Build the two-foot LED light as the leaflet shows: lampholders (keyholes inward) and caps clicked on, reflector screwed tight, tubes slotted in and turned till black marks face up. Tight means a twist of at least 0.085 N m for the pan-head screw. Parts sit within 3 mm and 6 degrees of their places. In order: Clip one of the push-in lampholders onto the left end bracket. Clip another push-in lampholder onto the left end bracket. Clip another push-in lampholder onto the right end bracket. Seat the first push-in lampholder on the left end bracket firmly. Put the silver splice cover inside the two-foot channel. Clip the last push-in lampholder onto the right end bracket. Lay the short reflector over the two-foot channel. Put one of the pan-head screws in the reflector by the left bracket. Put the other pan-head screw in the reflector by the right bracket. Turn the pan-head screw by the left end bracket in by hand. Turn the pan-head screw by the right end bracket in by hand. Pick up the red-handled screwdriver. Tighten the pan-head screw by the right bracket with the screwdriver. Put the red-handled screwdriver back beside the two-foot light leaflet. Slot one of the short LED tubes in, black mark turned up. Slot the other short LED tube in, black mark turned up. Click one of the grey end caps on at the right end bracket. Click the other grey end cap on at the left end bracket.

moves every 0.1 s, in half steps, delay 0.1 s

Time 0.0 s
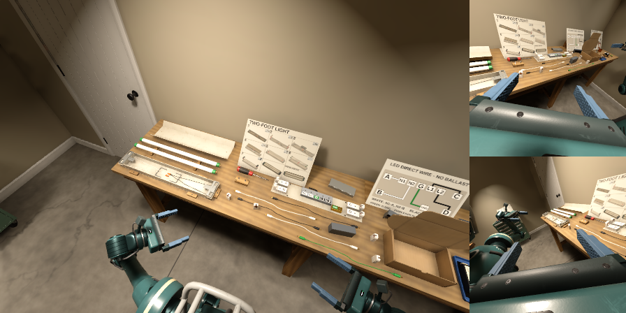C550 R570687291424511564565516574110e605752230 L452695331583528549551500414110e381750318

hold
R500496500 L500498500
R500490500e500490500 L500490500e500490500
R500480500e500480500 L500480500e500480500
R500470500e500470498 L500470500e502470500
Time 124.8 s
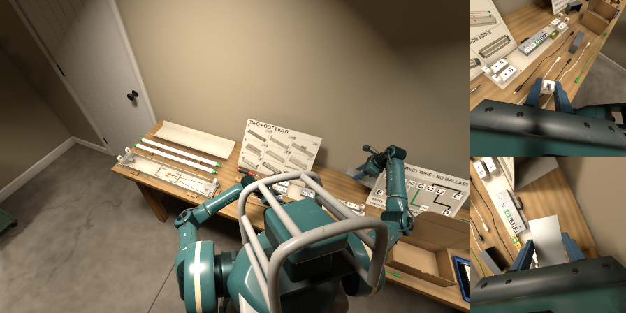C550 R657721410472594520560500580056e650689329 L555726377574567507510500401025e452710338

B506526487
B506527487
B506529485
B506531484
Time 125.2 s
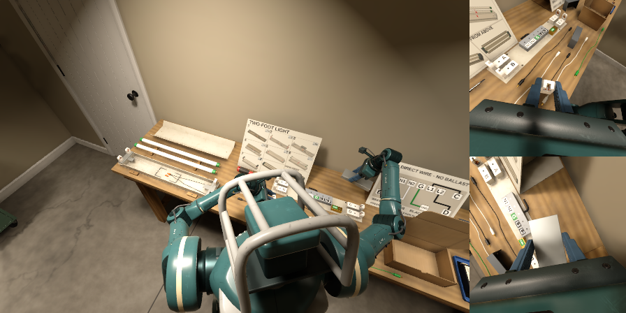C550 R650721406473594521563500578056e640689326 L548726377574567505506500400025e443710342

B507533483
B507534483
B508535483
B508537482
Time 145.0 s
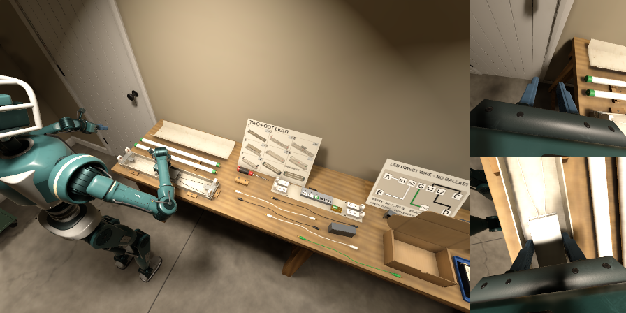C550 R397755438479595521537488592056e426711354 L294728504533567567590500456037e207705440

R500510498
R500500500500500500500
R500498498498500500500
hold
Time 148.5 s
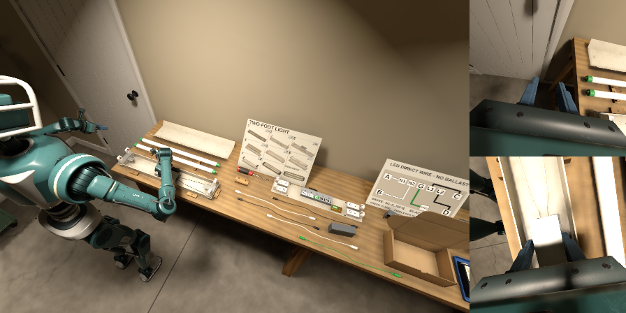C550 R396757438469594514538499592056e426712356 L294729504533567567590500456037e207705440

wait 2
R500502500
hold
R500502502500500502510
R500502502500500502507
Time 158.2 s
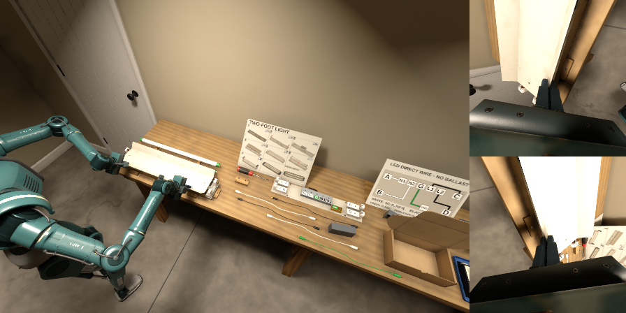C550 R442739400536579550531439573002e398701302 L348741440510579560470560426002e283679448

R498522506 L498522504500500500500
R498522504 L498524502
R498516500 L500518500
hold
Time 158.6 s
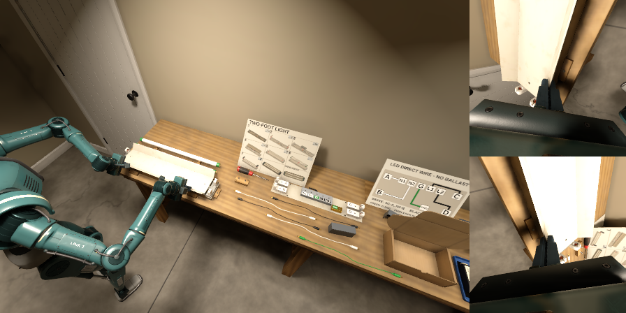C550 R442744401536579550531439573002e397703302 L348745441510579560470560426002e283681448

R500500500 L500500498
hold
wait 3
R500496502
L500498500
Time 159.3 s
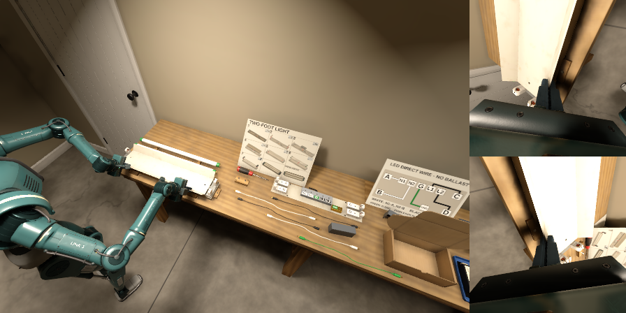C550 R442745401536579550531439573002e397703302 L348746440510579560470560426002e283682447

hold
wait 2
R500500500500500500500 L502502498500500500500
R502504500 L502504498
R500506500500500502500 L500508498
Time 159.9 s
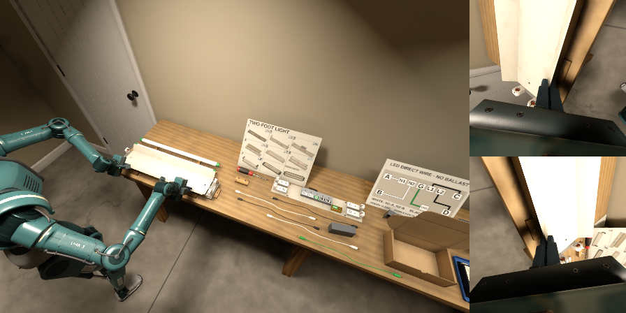C550 R443745401536579550531440573002e397703303 L348746440510580560471560425002e283682447

R498508500 L500508498500500500500
R498508500 L500508498
R498508500 L500508500
R498508500 L500510500
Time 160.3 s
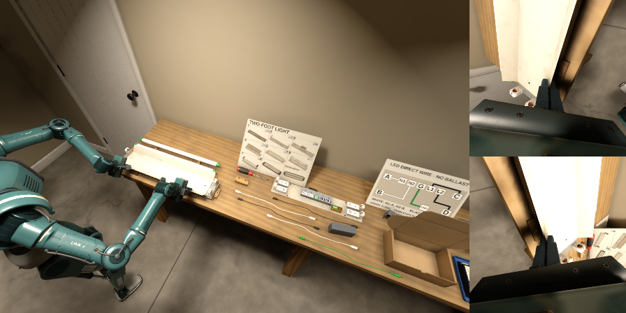C550 R443747401536579549531440574002e397704303 L348748440510580559471559425002e283683447

R498510502 L500510500
R500508502 L500508498
R500508500 L502508498
R498510500 L500510498
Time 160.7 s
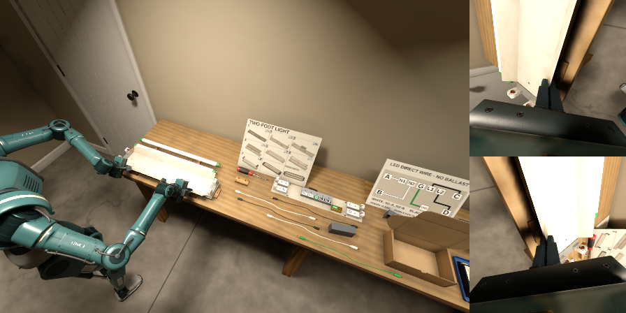C550 R443749401536579550531439573002e396704303 L348750440510579560471560426002e283684446

R498510500 L502512500
R500502500500500500500 L500500500500500500500
R498502498
hold
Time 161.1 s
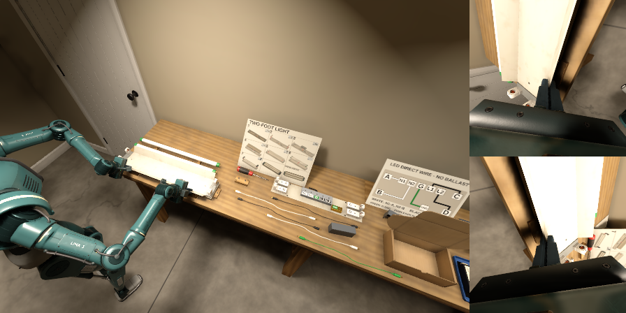C550 R443749401536578551531439573002e396704303 L348750440510579561471561426002e284684446

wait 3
R498504496498500502500
L500500498
hold
hold
R500500500502500500500
hold
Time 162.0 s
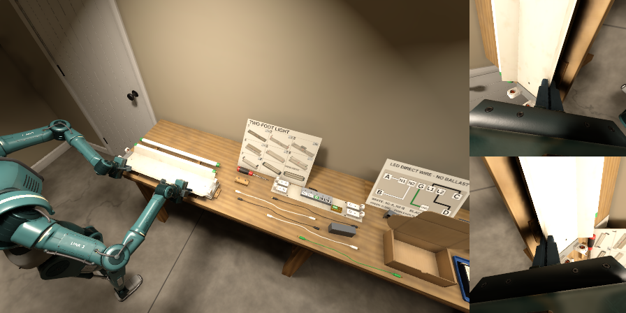C550 R443749401536578551531439573002e396704303 L348750440510579561471561426002e284684446

hold
hold
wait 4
R500500500500500500514 L500500500500500500514
hold
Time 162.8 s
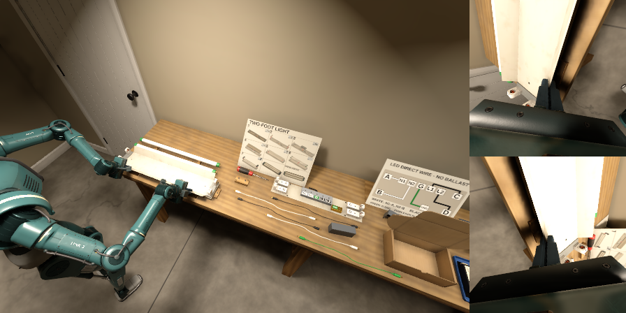C550 R442749401536578551531439573008e396704303 L348750440510579561471561426006e284684446

hold
hold
R498496496 L500496498
R489478483496500502500 L499482486
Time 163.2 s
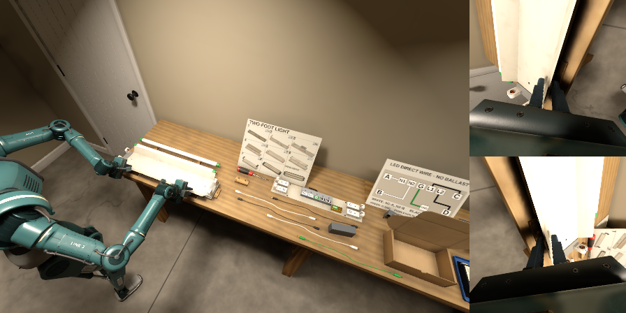C550 R442749401536578551531439573016e396704302 L348750440510579561471561426016e284684446

R483462469496502504504 L495464474
R492458460496512508500 L493448470500500500503
R504466456491522514500 L495442472e512462503
R518480461489528518500 L499450484e514450503
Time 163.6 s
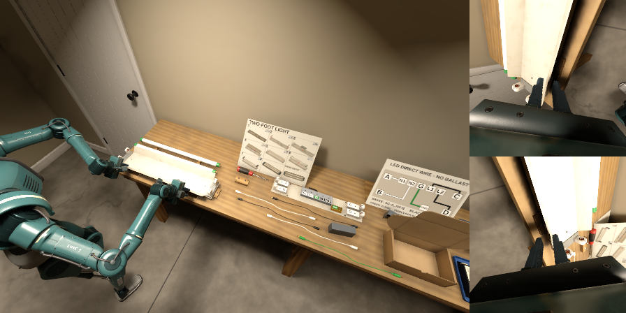C550 R441741393535582544540444572020e398699297 L347740434510579560471560426019e285679447

R526490465489532520500 L498462494
R528496465489532520500 L498482500
R527496467489532520500 L500494502
R527496467489532520500
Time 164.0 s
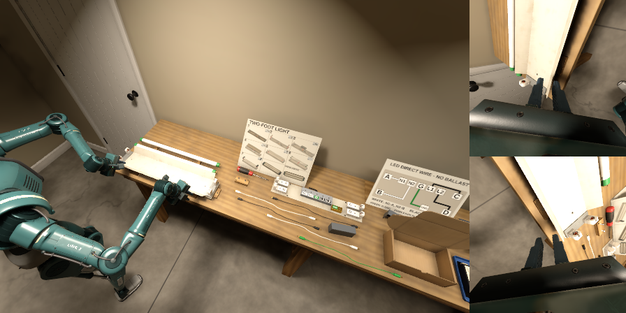C550 R446739385531590530563457564020e399697300 L347735433510579560471560426019e286674447

R527496467489532520500
R528494465489532520500
R525494467489532520500
R525494467489532520500
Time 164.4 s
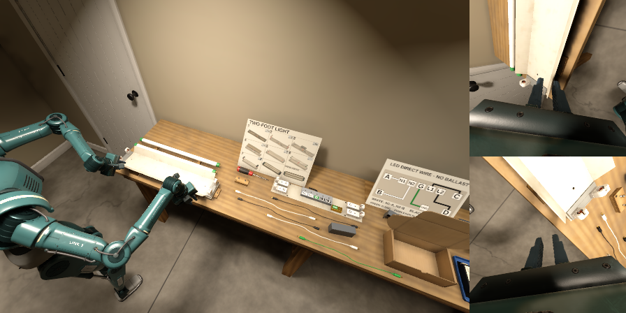C550 R452738378522596516582472549020e401696305 L347735433510579560471560426019e286674447

R525494469489530520500
R525494467489532520500
R523494467489532520500
R523494469489530520500
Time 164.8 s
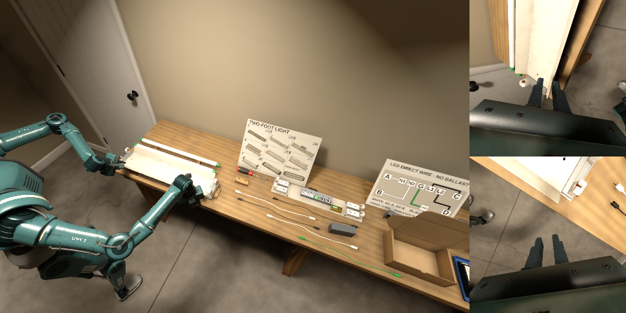C550 R457737371510599505595489530020e403693312 L347735433510579560471560426019e286674447

R523494473491528518500
R517496479493522512500
R511496484496514508500
R506498492496508504500
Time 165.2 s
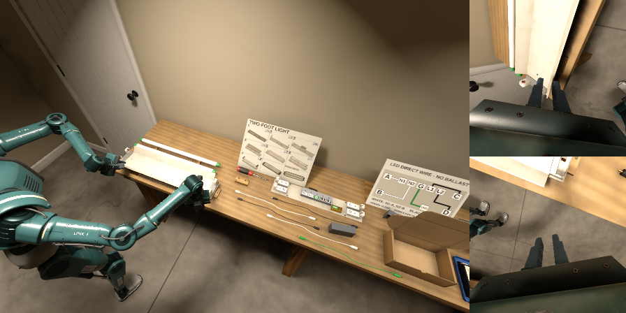C550 R461736367500600499599500515020e405690318 L347735433510579560471560426019e286674447

R502500498
hold
hold
hold
hold
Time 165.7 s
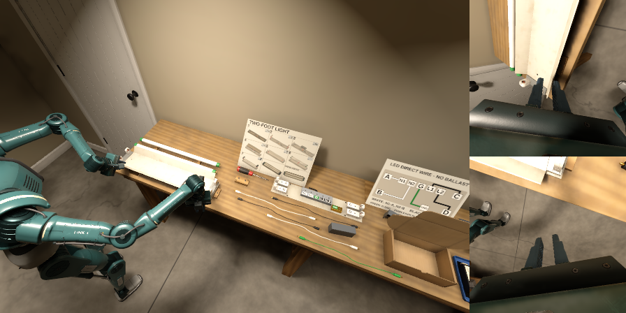C550 R461736366499600498599501514020e405690319 L347735433510579560471560426019e286674447

hold
R500502498
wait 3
B501498501
B505494504
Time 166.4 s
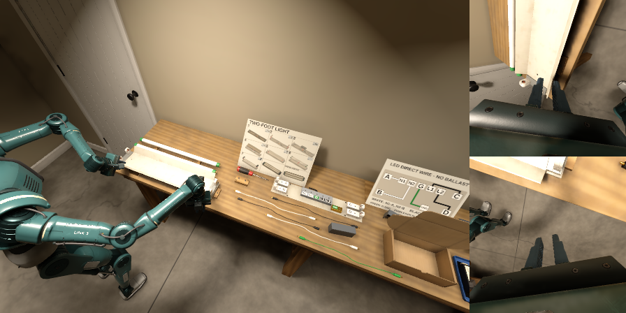C550 R461736366500600498599501514020e405690318 L347735433510579560471560426019e286674447

B510489509
L502502500 B515483514
B520478517
B524473521
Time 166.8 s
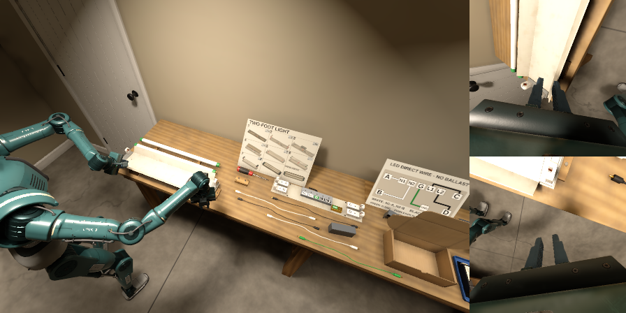C550 R469736374500600498598501517020e414690324 L352735436508579561474560425019e291674448

B527470523
B530467526
B532466527
B533465528
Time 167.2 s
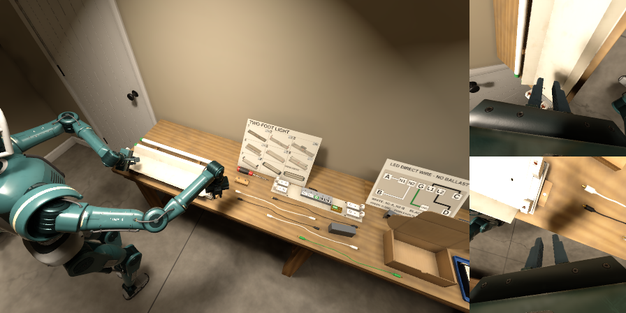C550 R485736390500600498597501525020e434690336 L363735444503579561480560423019e302674451

B532464528
B531465527
B530467526
B528470524
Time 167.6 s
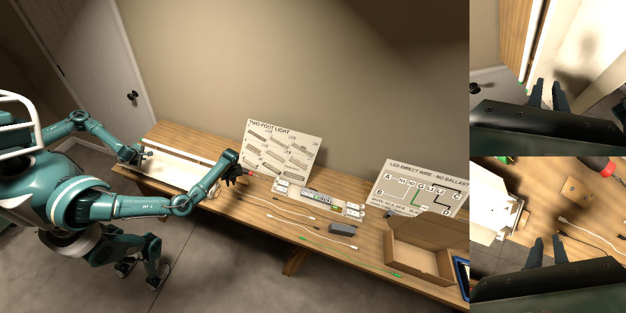C550 R500736408500600498595501532020e454690351 L375735452498579561486560422019e313674454

B524474521
B520477518
B515482514
B511488510
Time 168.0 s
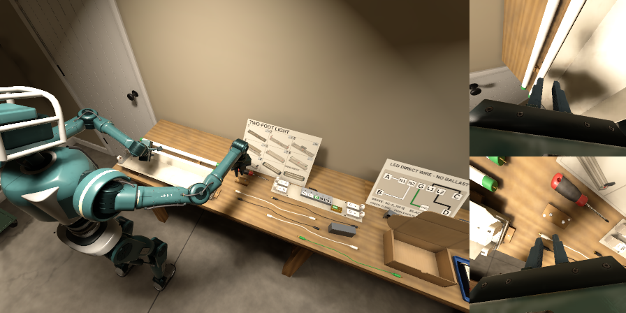C550 R509737422500600498593501538020e466690362 L382735459495579561490560421019e320674457

B506494505
hold
hold
hold
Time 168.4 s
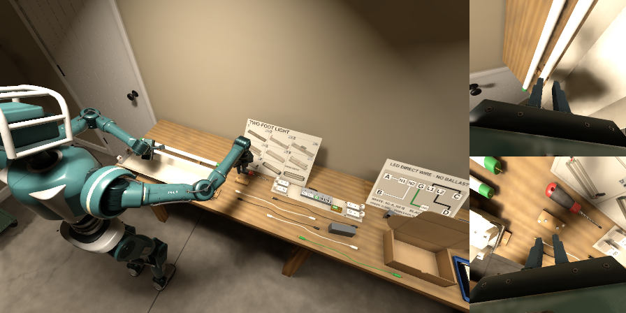C550 R511736424500600498592501538020e468690364 L383735460494579561491560421019e321674458

hold
hold
R496516506
R489532512
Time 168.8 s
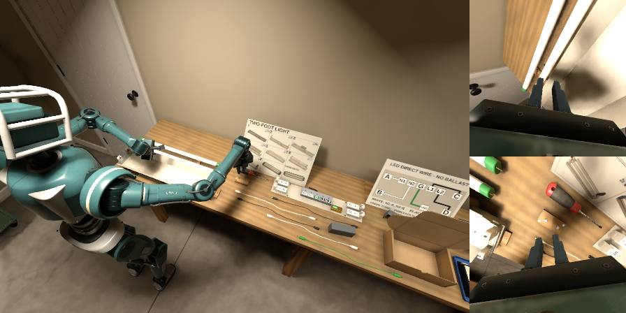C550 R510738424500600498592501538020e468690364 L383735460494579561491560421019e321674458

R485546517502498500500
R483548517
R485542513
R491530512502500500500
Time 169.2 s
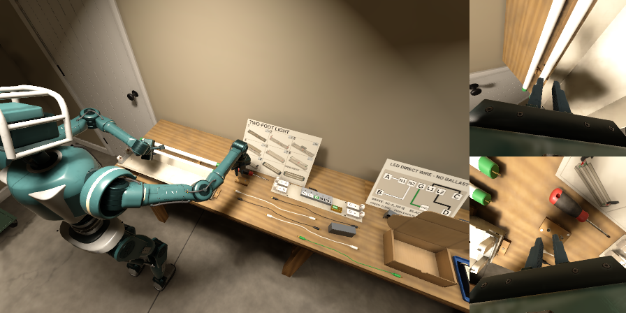C550 R507747428500600499592500539020e466694366 L383735460494579561491560421019e321674458

R496516506
hold
hold
hold
R504514498
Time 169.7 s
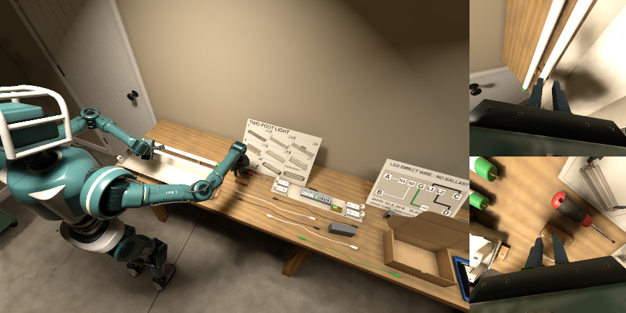C550 R507749429500600500592500539020e465694366 L383735460494579561491560421019e321674458

R508528496
R508532494
R506528496
R504524498
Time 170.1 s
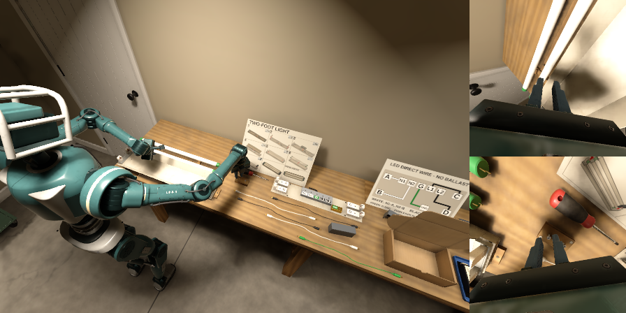C550 R508754428500600500592500539020e464696367 L383735460494579561491560421019e321674458

R502518500
hold
hold
R500500500
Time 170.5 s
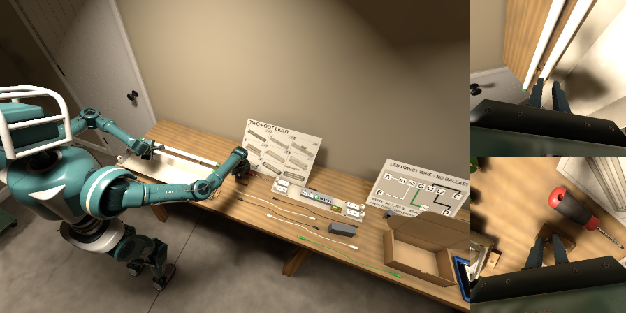C550 R509757428500600500592500539020e464696368 L383735460494579561491560421019e321674458

R500500500500500500480
hold
hold
hold
hold
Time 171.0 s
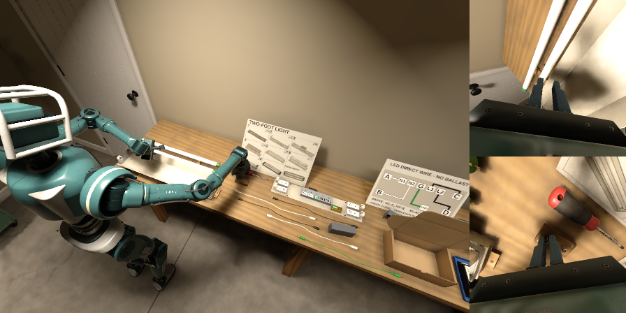C550 R509757428500600500592500539008e464696368 L383735460494579561491560421019e321674458

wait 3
R500474500 L477498511500494492500
R496446502 L451498522501488486500
R472422507500498500500 L426496533501482478500
R441416511500494500500 L414496538501478474500
